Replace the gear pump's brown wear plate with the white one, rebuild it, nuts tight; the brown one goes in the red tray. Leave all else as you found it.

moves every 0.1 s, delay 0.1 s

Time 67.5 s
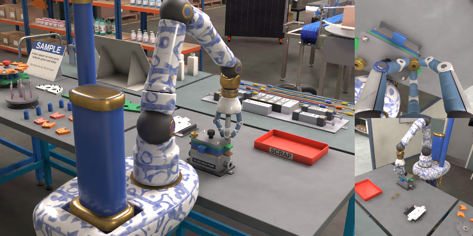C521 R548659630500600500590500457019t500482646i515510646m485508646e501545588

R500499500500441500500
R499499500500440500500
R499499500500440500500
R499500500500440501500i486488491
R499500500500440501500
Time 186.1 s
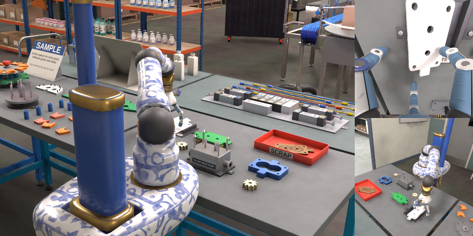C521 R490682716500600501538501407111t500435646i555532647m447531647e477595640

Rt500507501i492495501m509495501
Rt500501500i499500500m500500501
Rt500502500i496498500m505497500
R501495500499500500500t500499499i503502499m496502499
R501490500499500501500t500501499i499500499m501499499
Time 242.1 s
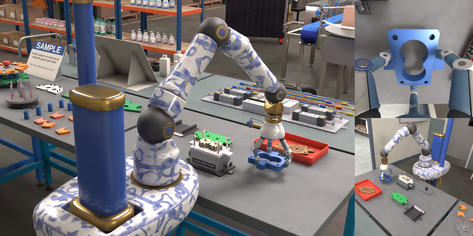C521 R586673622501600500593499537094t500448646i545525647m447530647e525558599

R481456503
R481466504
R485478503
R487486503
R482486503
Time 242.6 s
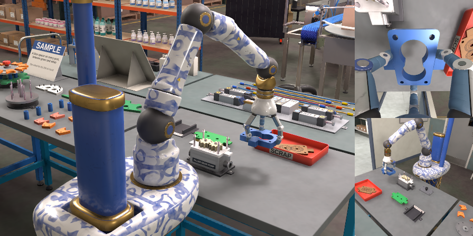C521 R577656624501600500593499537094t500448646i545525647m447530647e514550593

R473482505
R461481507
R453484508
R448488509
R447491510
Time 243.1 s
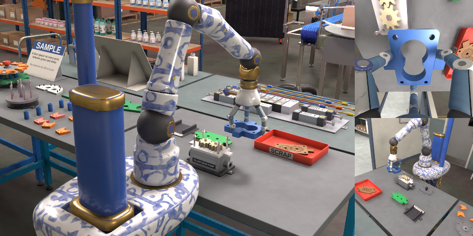C521 R559649627501600500593499537094t500448646i545525647m447530647e502543584

R449497509
R454503508
R467508505
R480510503
R491511501
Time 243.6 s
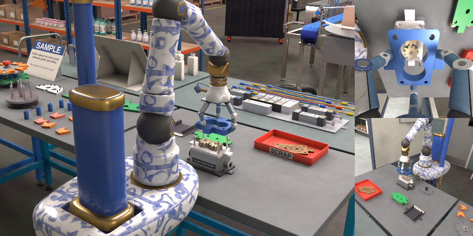C521 R536651631501600500593499537094t500448646i545525647m447530647e495541579

R496509501
R499504500
R500500500
hold
hold
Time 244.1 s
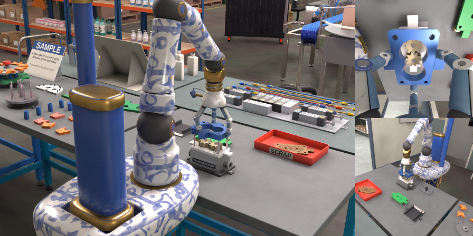C521 R535654632501600500593499537094t500448646i545525647m447530647e496542581

R500499500
R500501499501500501500i459478486m544473489
R499503498
R499504498
R500504499
R501504500
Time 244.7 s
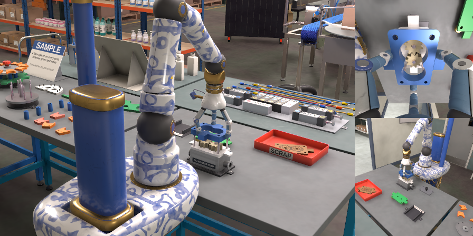C521 R534656631500600500593500537094t500448646i545525647m447530647e496542582

R500504500
R500504500
R500503500
R500503500
R499504500
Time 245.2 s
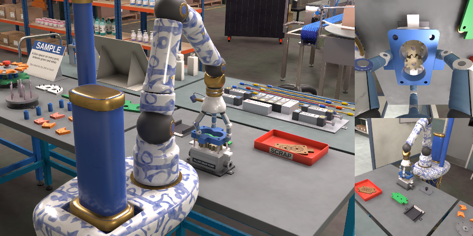C521 R535659631500600500593500537094t500448646i545525647m447530647e497543584

R499504499
R500504499
R500504500
R500504500
R500503500
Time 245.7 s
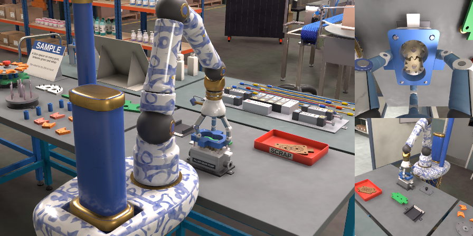C521 R534662631500600500593500537094t500448646i545525647m446530647e498543586

R500503499
R500504499
R500504500
R500504500
R500504500
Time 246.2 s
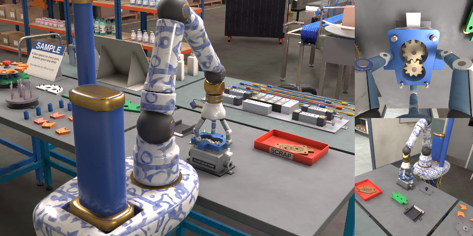C521 R534665631500600500593500537094t500448646i545525647m446530647e499544588

R500504500
R500503500
R500503499
R500503499
R500504500
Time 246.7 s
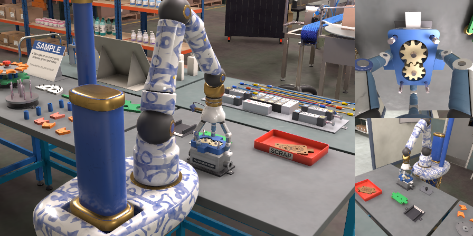C521 R534668631500600500593500537094t500448646i545525647m446530647e500545590

R500498500
hold
hold
hold
Rm545475489
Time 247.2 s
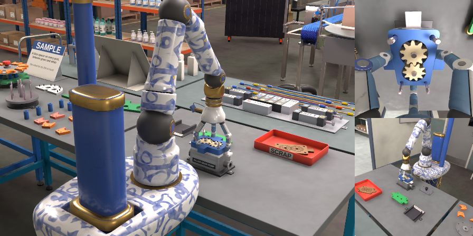C521 R534668631500600500593500537094t500448646i545525647m447530647e500545590

hold
R500500500t500524496i469482492m535480495
Rt500508499i489494499m512493500
Rt500499500i500501500m499500500
Rt500499500i501501500m499500500
Rt500499500i501501500m499501500
Rt500498500i501501500m499501500
Rt500493500i506503500m496503500
Rt500485500i513508500m489506500
Rt500484500i516510500m488507500
Rt500490500i510506500m493504500
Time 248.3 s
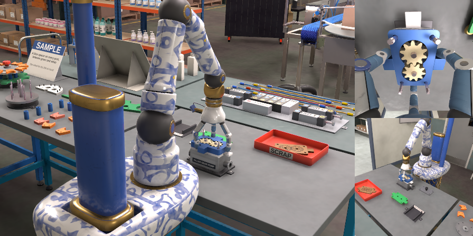C521 R534668631500600500593500537118t500435647i555531647m437536647e500545590

Rt500497500i503502500m500501500
Rm503499500
R500499500m504498500
R500493500m504498500
R500486500t500503500i499499500m501499500
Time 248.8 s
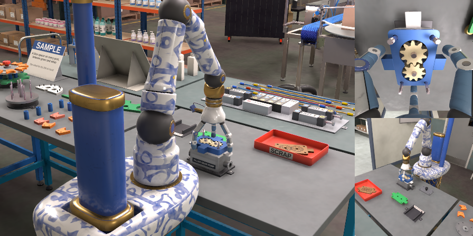C521 R534668631500600500593500537128t500429647i561535647m436537647e499545589

R500479500t500508500i494497500m505497500
R501476502t500509500i491495500m509495500
R502477505t500507500i497498500m509495500
R502481508t500499500i497498500m503498500
R503485511t500498500i498499500m503498500
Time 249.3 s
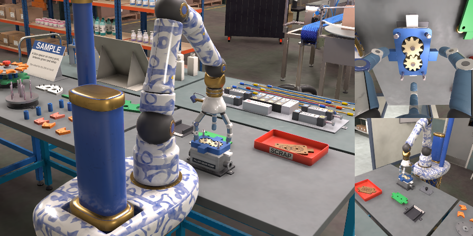C521 R535657633500600501593500537110t500438647i555532647m445531647e497542583

R505488515t500499500
R509490526t500503500
R513492537t500504500i494497500m505497500
R515497546t500514500i482490499m517490499
R516503549500499500500t500503500i496498500m504498500
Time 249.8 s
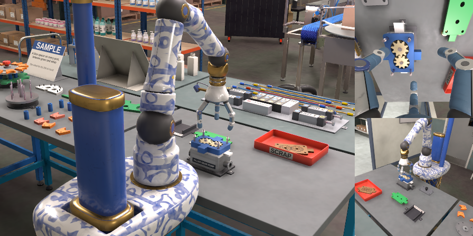C521 R540651646500600500593500537103t500439647i551529647m449529647e500546593

R516510549t500498500i505503500m496503500
R516516548
R514520540
R510522531
R506518520
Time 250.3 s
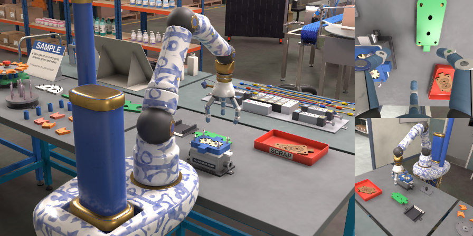C521 R548658669499600499593501538104t500440647i552530647m448530647e507560612

R504514513
R504517510
R504523511
R504532510
R503537508
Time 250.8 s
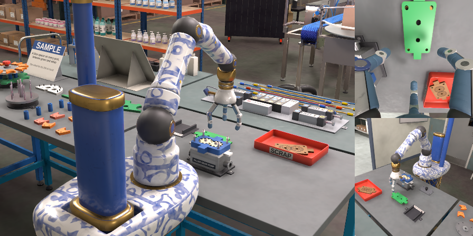C521 R550669676500600500593500538105t500440647i553531647m448530647e511568620

R501531505
R500521502
R500510500
hold
R500500500
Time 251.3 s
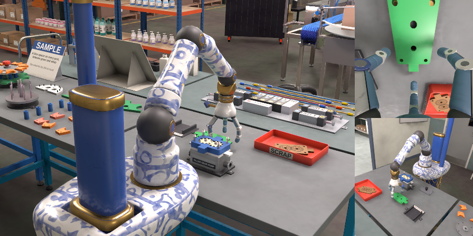C521 R551681678500600500593500538105t500440647i553531647m448530647e512573623

hold
R500500500
R500504499
R500509499
R500511499
R500511499
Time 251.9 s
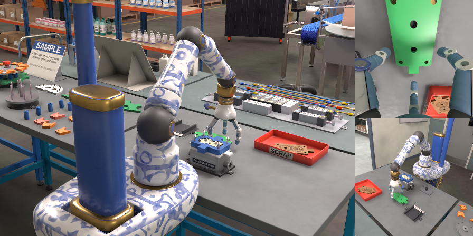C521 R551684678500600500593500538105t500440647i553531647m448530647e513574624

hold
R500502500
hold
Rt500508500i496498500m504497500
Rt500514500i491495500m509495500
Ri490494500m509494500
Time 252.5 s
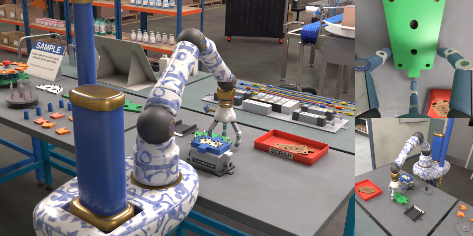C521 R551685678500600500593500538096t500446647i550529647m451528647e513575625

Rt500507500i490494500m510494500
Rt500492500i502500500m510494500
Rm510494500
Rm510494500
Rt500508499i490494499m506496498
